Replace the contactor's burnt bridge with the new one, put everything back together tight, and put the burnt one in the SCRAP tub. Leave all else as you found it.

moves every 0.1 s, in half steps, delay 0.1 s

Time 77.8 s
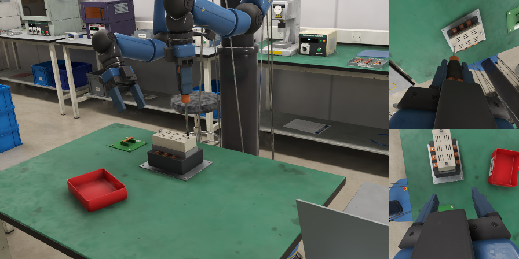C522 R447602559537583458442485420075e467570651 L490581530502600501488499599032e539542589

hold
L501500502500504500500
hold
L500498500
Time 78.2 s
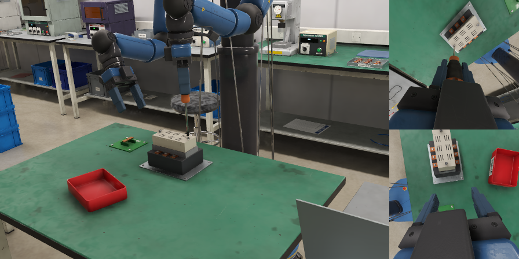C522 R447602559537583458442485420075e467570651 L490582530502600501498499600032e539542589

L500498500500506500500
L501498502498546501500
L501498502498588501500
L500498500499606498500
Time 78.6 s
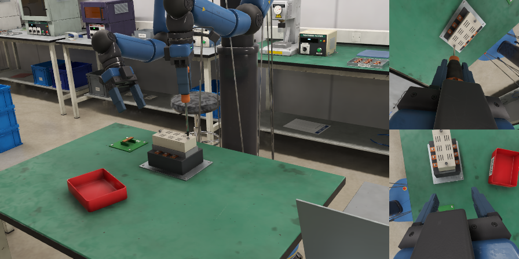C522 R447602559537583458442485420075e467570651 L490582530502600500522500597032e539543589

L500498500499610498500
L500498500500610500500
L500500500500602500500
L500508500500564500500
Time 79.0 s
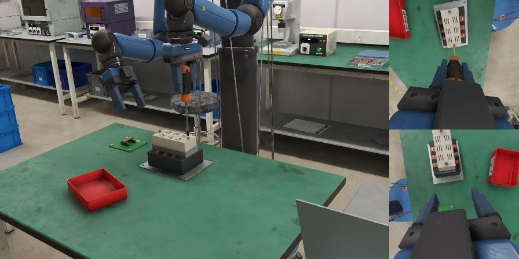C522 R447602559537583458442485420075e467570651 L490581530502600498587500550032e539544590

L501512502500516500500
L501510502500458500500
L501504502500412500500
L501502502500392500500
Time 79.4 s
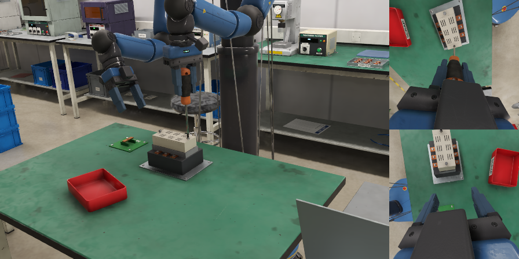C522 R447602560537583458442485420075e467570651 L490583530501600498578500562032e539544590

L501502502500388500500
L500502500500388500500
L500502500500390500500
L500502500500390500500
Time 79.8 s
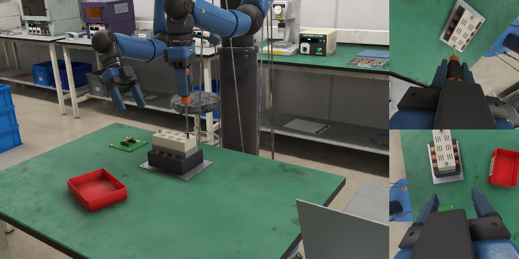C522 R447602560537583458442485420075e467570651 L490583530502600499516500599032e539543590

L500502500500388500500
L500502500500388500500
L500502500500390500500
L502502499500390500500
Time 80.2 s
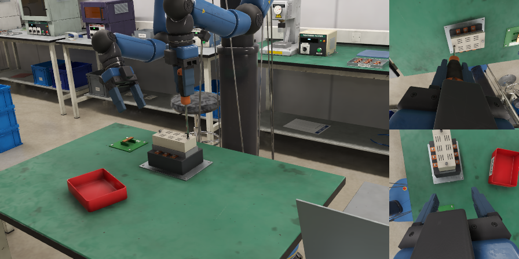C522 R447602560537583458442485420075e467570651 L490583530502600501430500572032e539543589

L502502499500388500500
L500502500500388500500
L500502500500390500500
L500502500500390500500
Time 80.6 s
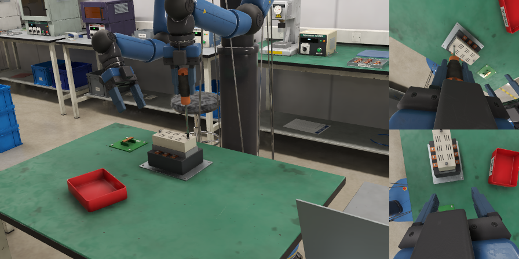C522 R447602560537583458442485420075e467570651 L490583530500600502400500496032e539543589

L502502499500388500500
L502502499500388500500
L502502499500388500500
L501502502500388500500
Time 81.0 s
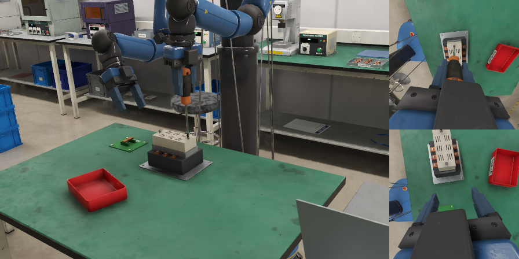C522 R447602560537583458442485420075e467570651 L490583530498600501436500423032e540544590

L501502502500390500500
L502502499500390500500
L502500499500400500500
L500494500500450500500
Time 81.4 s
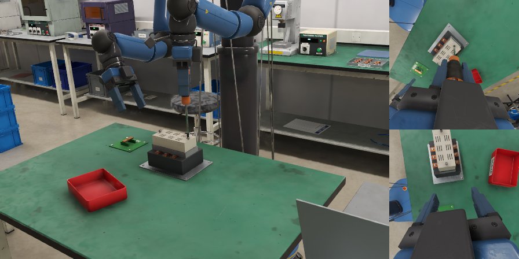C522 R447602560537583458442485420075e467570651 L490583530498600499511499401032e540545590

L501488502499512498500
L501488502501564497500
L500494500502596499500
L500498500501608502500
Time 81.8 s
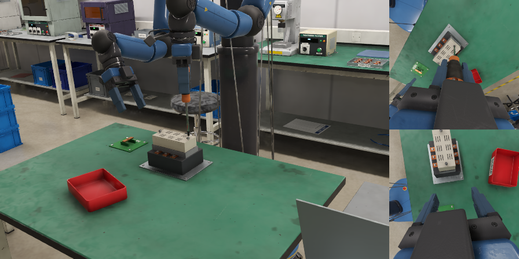C522 R447602559537583458442485420075e467570651 L490581530499600500483500401032e540544590

L501498502500610500500
L501498502500610500500
L500498500500610500500
L502500499500610500500
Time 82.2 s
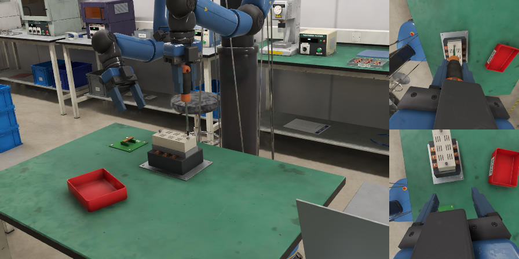C522 R447602559537583458442485420075e467570651 L490581530499600501411500455032e539543589

L501500502500610500500
L501498502500610500500
L500498500500610500500
L500498500500610500500
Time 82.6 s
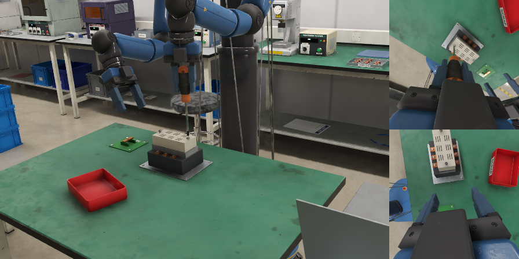C522 R447602559537583458442485420075e467570651 L490581530500600502407500536032e539543589

L500498500500610500500
L501498502499610498500
L501498502499610498500
L500500500500610500500
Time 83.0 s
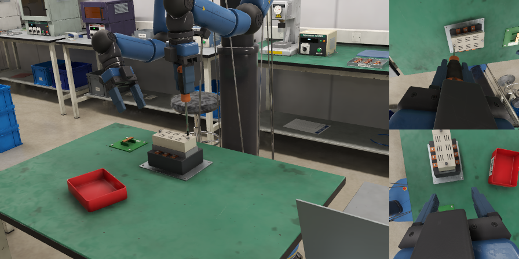C522 R447602559537583458442485420075e467570651 L490581530502600501454500589032e539543589

L500500500500602500500
L500498500500564500500
L500498500500524500500
hold
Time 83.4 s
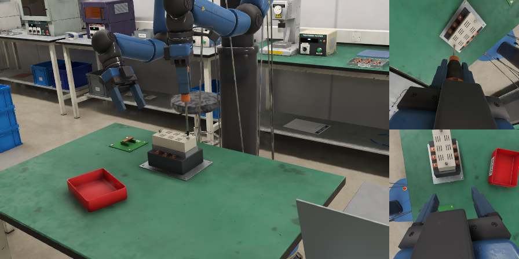C522 R447602559537583458442485420075e467570651 L490581530502600500513500599032e539543590

hold
L500500500500544500500
L500500500500592500500
L500498500500608500500
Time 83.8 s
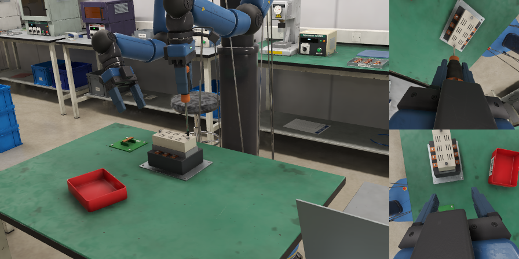C522 R447602559537583458442485420075e467570651 L490581530502600499536500593032e539543590

L500498500500610500500
L500498500500610500500
L500500500500602500500
L500508500500564500500
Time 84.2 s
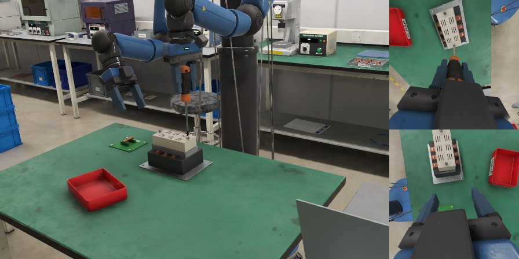C522 R447602559537583458442485420075e467570651 L490581530501600498596500529032e539544590

L501514502500516500500
L501510502500458500500
L501502502500412500500
L501502502500392500500
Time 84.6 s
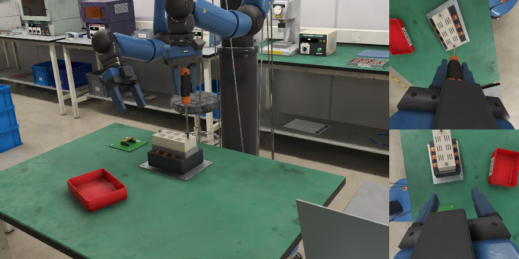C522 R447602560537583458442485420075e467570651 L490583530501600498586500550032e539544590

L501502502500388500500
L500502500500390500500
L500502500500390500500
L502502499500388500500
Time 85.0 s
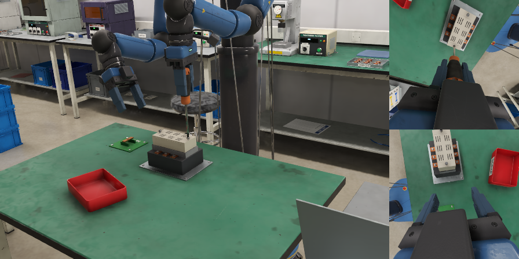C522 R447602560537583458442485420075e467570651 L490583530502600499521500598032e539543590

L502502499500388500500
L500502500500390500500
L500502500500390500500
L500502500500388500500
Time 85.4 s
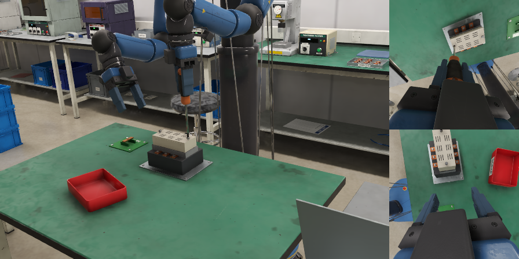C522 R447602560537583458442485420075e467570651 L490583530502600501450500587032e539543589

L500502500500388500500
L500502500500390500500
L502502499500390500500
L502502499500390500500
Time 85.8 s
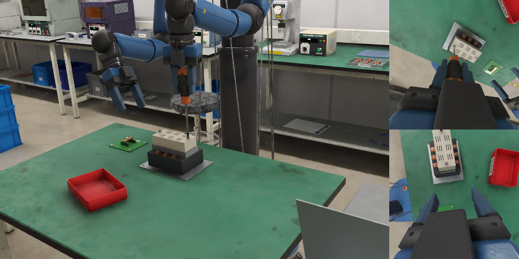C522 R447602560537583458442485420075e467570651 L490583530500600502401500511032e539543589

L502502499500388500500
L502502499500388500500
L502502499500390500500
L500502500502390499500
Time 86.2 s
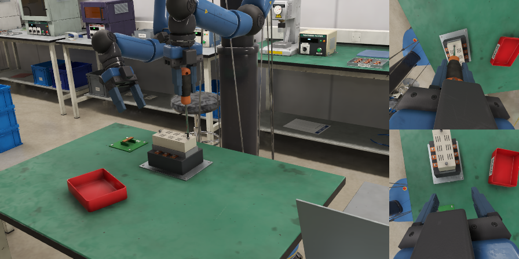C522 R447602560537583458442485420075e467570651 L490583530498600501425499434032e540544590

L500502500502388499500
L503502501500388500500
L503500501500400500500
L501494502502452499500
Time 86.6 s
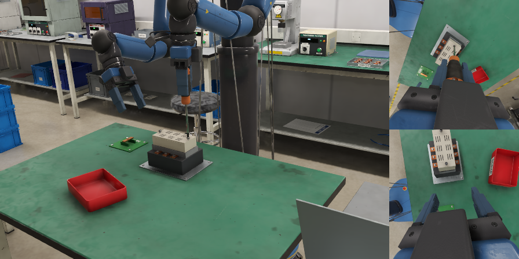C522 R447602559537583458442485420075e467570651 L490583530497600500488499401032e540544590

L500488500502512499500
L501488502502564499500
L501494502500596500500
L501498502498608501500
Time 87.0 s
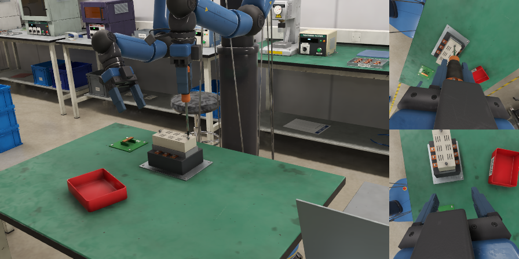C522 R447602559537583458442485420075e467570651 L490581530498600501460500408032e540544590

L500498500500610500500
L500498500500610500500
L500498500500610500500
L502500499500610500500
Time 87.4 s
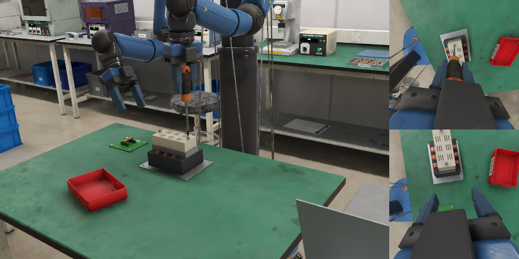C522 R447602559537583458442485420075e467570651 L490581530499600502405500468032e539543589

L503498501500610500500
L501498502500610500500
L501498502500610500500
L500498500500610500500
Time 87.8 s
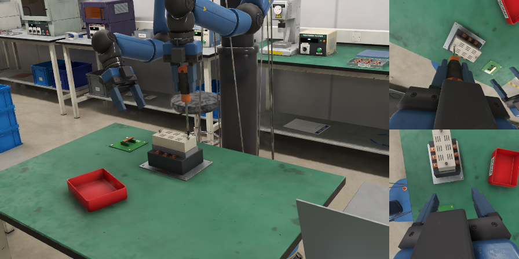C522 R447602559537583458442485420075e467570651 L490581530501600502413500549032e539542589

L500500500500610500500
L500500500500610500500
L500500500500610500500
L500498500500610500500
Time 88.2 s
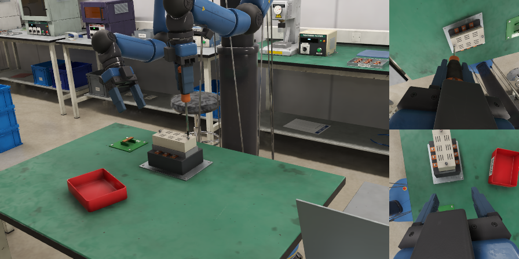C522 R447602559537583458442485420075e467570651 L490581530502600501478500597032e539542589

L501498502500602500500
L501498502500564500500
L500498500500524500500
hold
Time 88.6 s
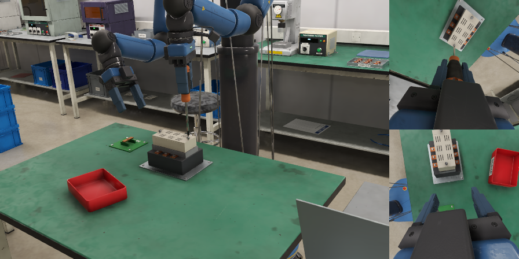C522 R447602559537583458442485420075e467570651 L490581530502600500526500596032e539543590

hold
L500500500498546501500
L500500500498592501500
L498498501500608500500
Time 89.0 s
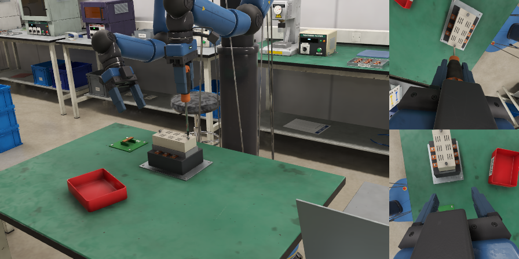C522 R447602559537583458442485420075e467570651 L490581530502600498558500582032e539543590

L498498501500610500500
L500500500500610500500
L500502500500602500500
L500506500500564500500
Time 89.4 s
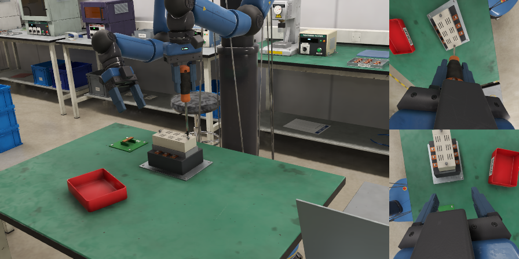C522 R447602559537583458442485420075e467570651 L490581530500600498599500514032e539544590

L500512500500514500500
L501508502500456500500
L500502500500412500500
L500502500500394500500
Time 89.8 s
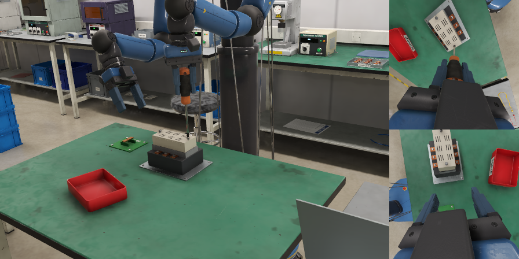C522 R447602560537583458442485420075e467570651 L490583530501600498592500538032e539544590

L500502500500390500500
L500502500500390500500
L500502500500390500500
L500502500501390502500
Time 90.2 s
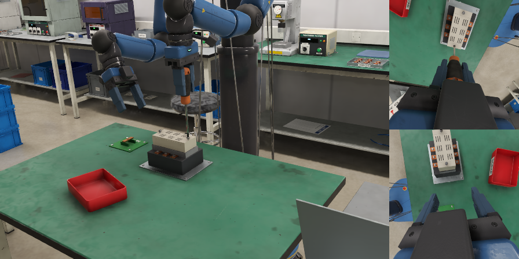C522 R447602560537583458442485420075e467570651 L490583530502600499534500594032e539543590

L500502500499390503500
L498502501500390500500
L498502501500390500500
L500502500500390500500
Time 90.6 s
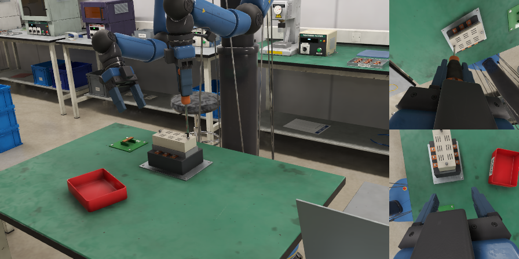C522 R447602560537583458442485420075e467570651 L490583530502600501453500588032e539543589

L500502500501390502500
L500502500500390500500
L498502501500390500500
L500502500498390501500
